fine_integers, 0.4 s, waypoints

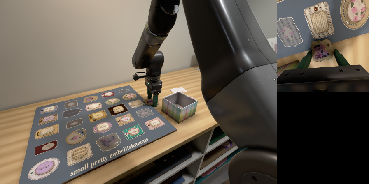R 575 -132 12, 0 0 -100, 98 -22 0, 69. Base. Camera 84 215 403, 77 -41 -49, -48 -88 -1
57517,-13178,1200,24536,19618,-4,6888,0,0,0

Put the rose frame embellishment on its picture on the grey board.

57494,-13183,3104,24512,19651,-22,6672,5,-11,1
